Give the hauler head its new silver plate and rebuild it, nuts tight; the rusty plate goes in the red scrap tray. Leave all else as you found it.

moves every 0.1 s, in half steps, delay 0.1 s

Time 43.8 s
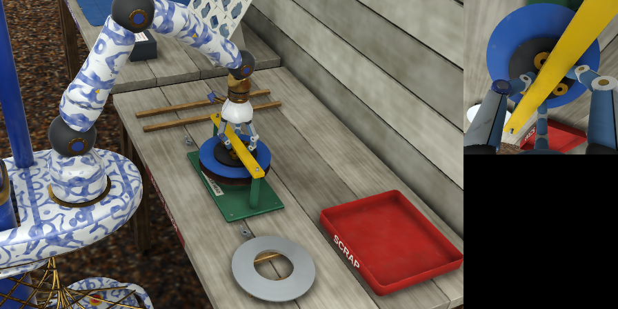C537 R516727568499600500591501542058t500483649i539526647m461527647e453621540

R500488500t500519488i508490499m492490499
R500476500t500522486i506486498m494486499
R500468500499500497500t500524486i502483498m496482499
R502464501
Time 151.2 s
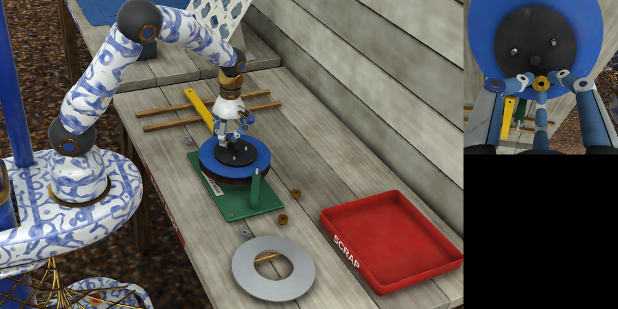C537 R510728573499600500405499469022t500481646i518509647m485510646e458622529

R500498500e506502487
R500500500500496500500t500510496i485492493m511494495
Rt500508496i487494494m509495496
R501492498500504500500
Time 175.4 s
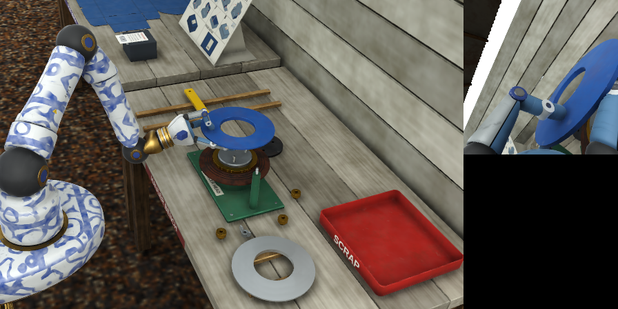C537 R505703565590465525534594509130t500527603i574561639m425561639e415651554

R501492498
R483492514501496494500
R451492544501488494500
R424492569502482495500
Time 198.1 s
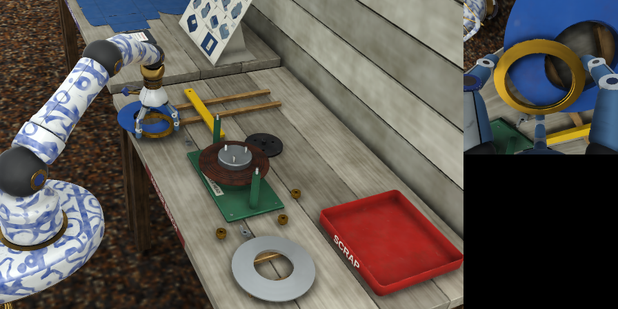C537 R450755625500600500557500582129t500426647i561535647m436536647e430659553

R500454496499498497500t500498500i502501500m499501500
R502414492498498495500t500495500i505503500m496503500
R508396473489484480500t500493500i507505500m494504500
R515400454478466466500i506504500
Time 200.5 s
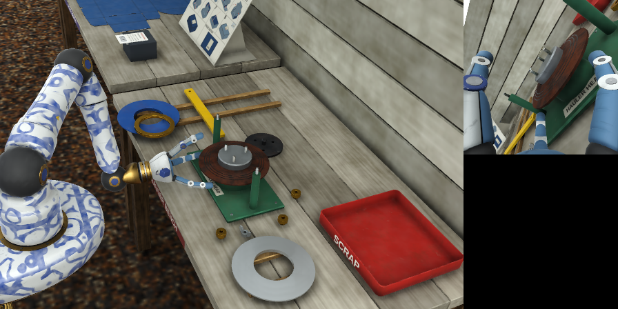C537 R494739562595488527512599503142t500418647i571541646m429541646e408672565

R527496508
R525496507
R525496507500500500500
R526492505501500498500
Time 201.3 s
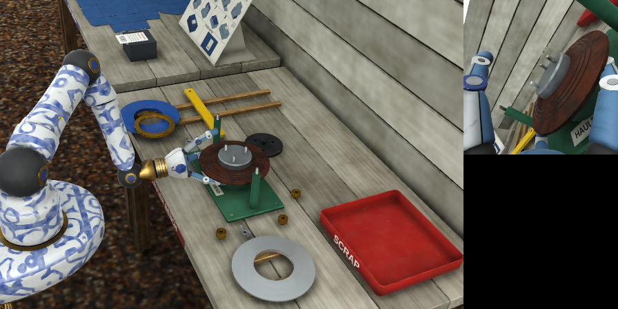C537 R503737565595485527515599504142t500418647i572544645m428544646e413672564

R516488503502500496500i498495503m501495502
Ri497493503m502494502
Ri496492503m503493502
Ri496491503m503493503
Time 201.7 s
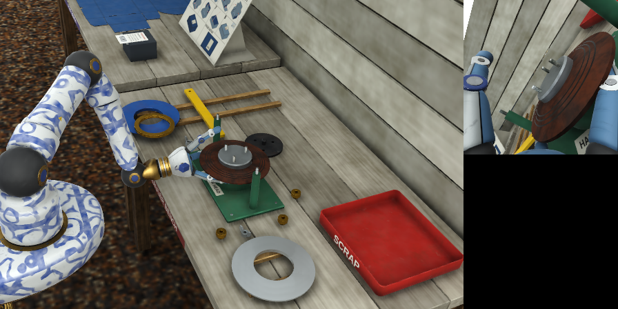C537 R506736565595483527516599504142t500418647i573545645m427544645e415673564

R504492500t500505500m503493503
Rt500510502
Rt500533507
Rt500547505
Rt500550499
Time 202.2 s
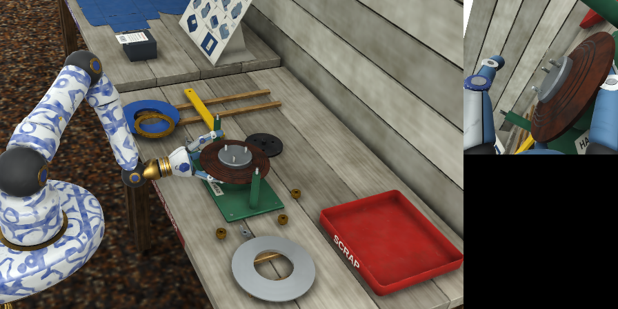C537 R506735565595483527516599504137t500441653i573544645m427544645e415673564

Rt500551486
Rt500548476
Rt500541468
Rt500528466
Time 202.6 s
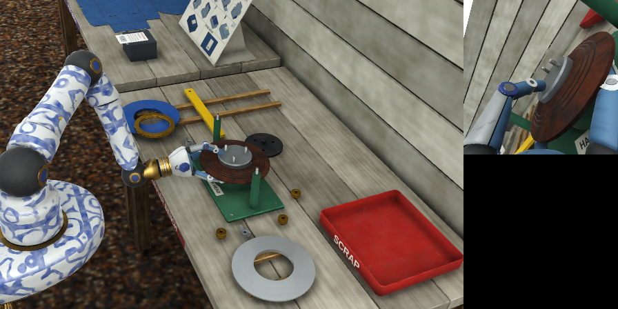C537 R506735565595483527516599504102t500507636i573544645m427544645e415672564

Rt500523454
Rt500521452m503492503
Rt500519456i496490504m504490503
Rt500515463
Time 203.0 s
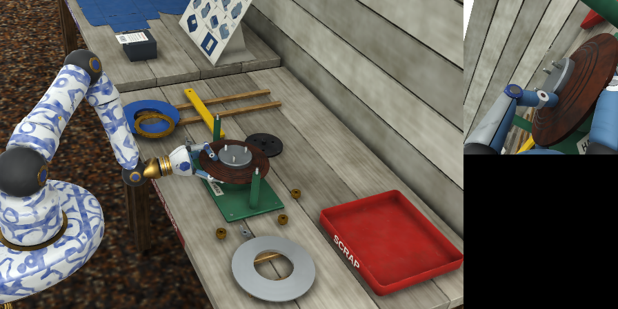C537 R506735565595483527517598505113t500519620i573548644m427548644e415672564

Rt500514464
Rt500514465i495487505
hold
Rt500514466
R500498500499500502500t500514467
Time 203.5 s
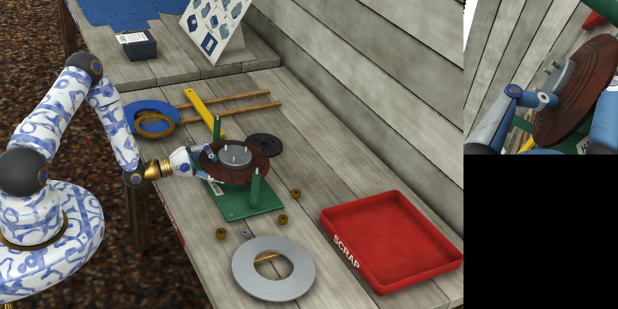C537 R506735565594481527518598505114t500520618i573548644m427548644e415674564

R496494500502500490500
R490490498505500480500
R490484498505500480500
R493478497504500486500
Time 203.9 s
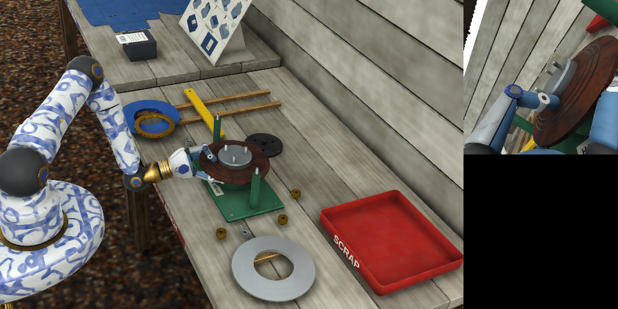C537 R505734565593473526526596507117t500521616i574551643m427552643e415678565

R495474497504500491500
R496472498502500492500
R498466499502500492500
R496464498
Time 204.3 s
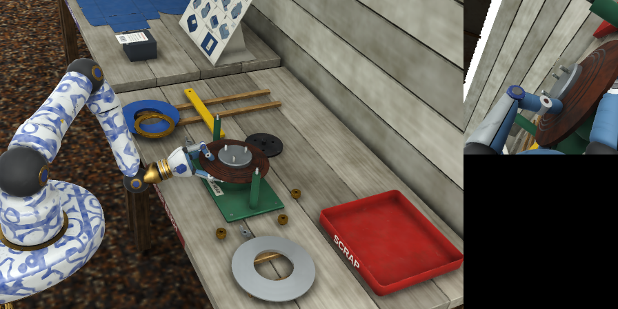C537 R504731565591468525531595508125t500524611i574558641m426559640e414679566

R496460498
R496456498503500493500
R496436498504500491500
R496418498
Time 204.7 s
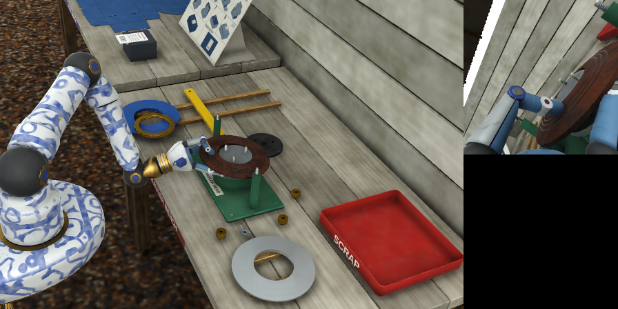C537 R504724565591467525532594509128t500525609i573561639m426562639e412671564

R496408498502500490500
R501410498
R500424500
R501442498
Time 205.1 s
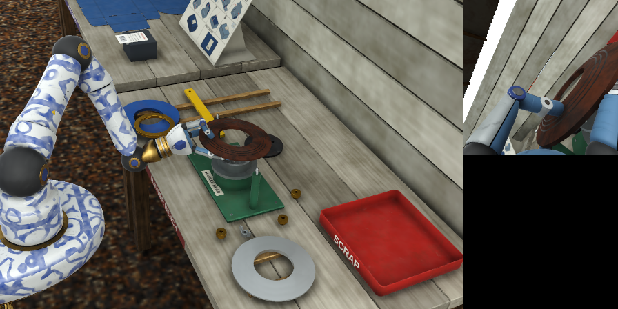C537 R504707565590466525533594509128t500525609i573561640m426561639e408656559

R501466498
hold
R500492500
hold
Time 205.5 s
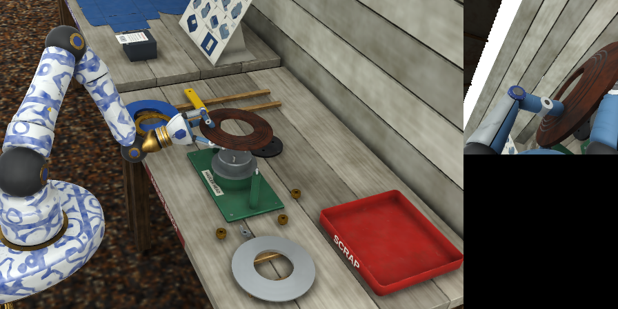C537 R504702565590465525534594509128t500525609i573561640m426561639e407653557

hold
B501496500
B502489500
B503480500
B503472500
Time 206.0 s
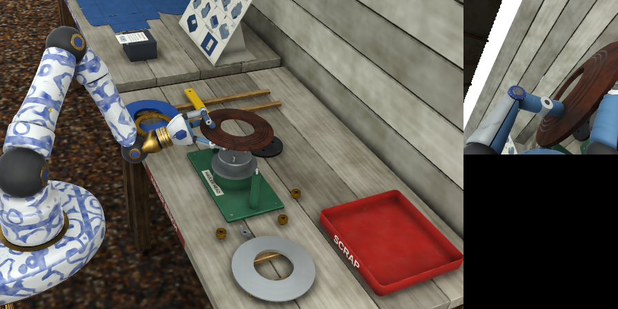C537 R505702563590465525534594509128t500525609i573561640m426561639e410653554

B505464500
R500492496503500493500 B506457499
R502494496502500490500 B507451499
B507445499
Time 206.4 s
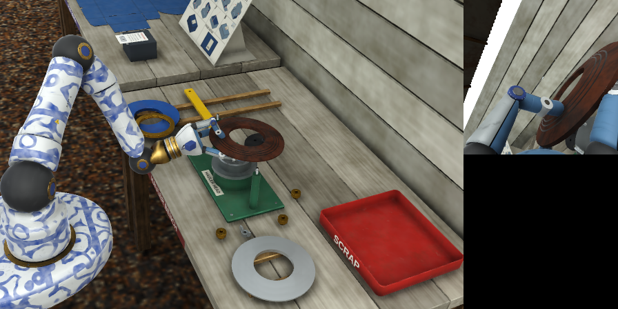C537 R514702548590464525534593509128t500525609i573561640m426561639e419654539

B508440500
B509436500
R501492498503500493500 B510432500
R501492498 B510430499
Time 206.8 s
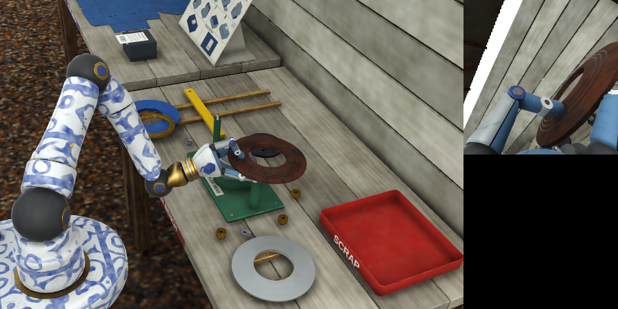C537 R526702529590463525535593509128t500525609i573561640m426561639e430655523

B510429499
B510428500
B510428500
B509430499
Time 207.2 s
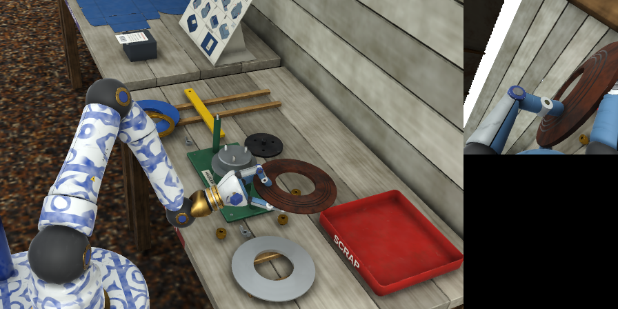C537 R542702503590463525536593510128t500525609i573561640m426561639e446655497

B509432499
B509435500
B509440500
B508445500
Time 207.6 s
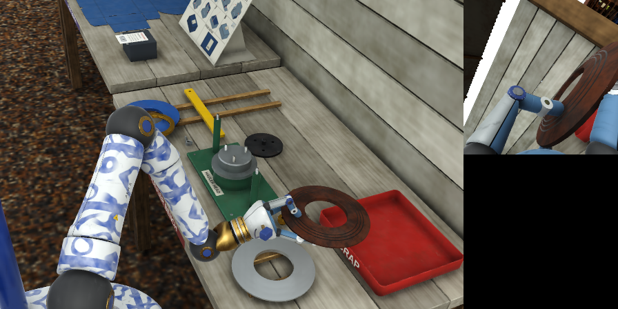C537 R557702478590463524536593510128t500525609i573561640m426561639e461655472

B507450499
B506457499
B505464500
B504472500
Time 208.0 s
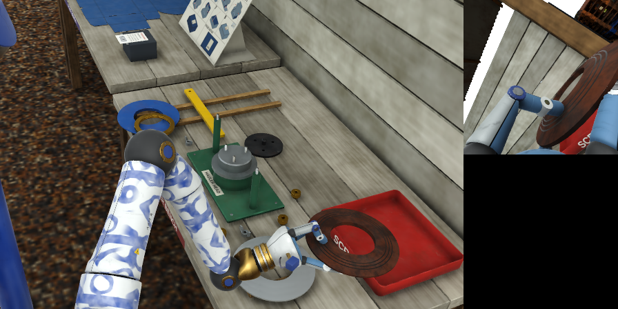C537 R570702457590463524536593510128t500525609i573561640m426561639e475655450

B503480500
B501488500
hold
hold
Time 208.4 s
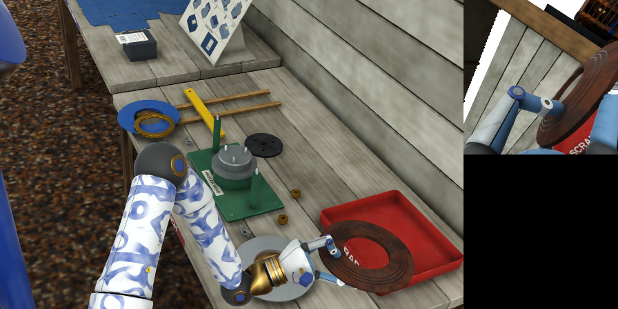C537 R574702451590463524536593509128t500525609i573561640m426561639e478655445

hold
hold
hold
hold
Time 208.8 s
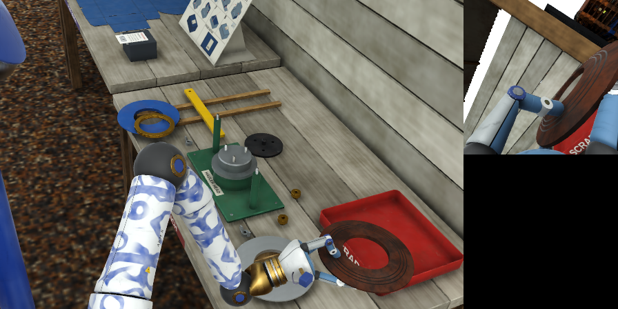C537 R574702451590463524536593510128t500525609i573561640m426561639e478655445

R510502535502500496500
R519510570501500498500
R523514589500498500500
R524514588499498502500
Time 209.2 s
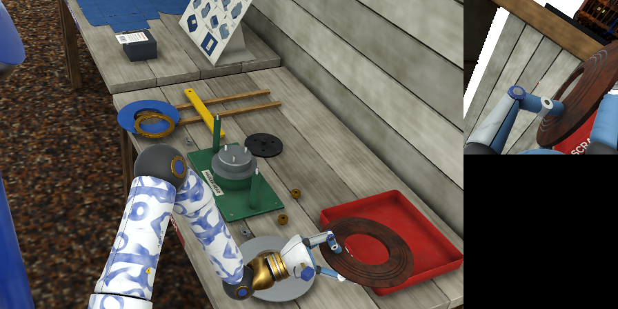C537 R576704458590464524535593509128t500525609i574560640m426561639e478657446

R525514586499498502500
R524514588500496500500
R524514588500496500500
R523512585499498502500
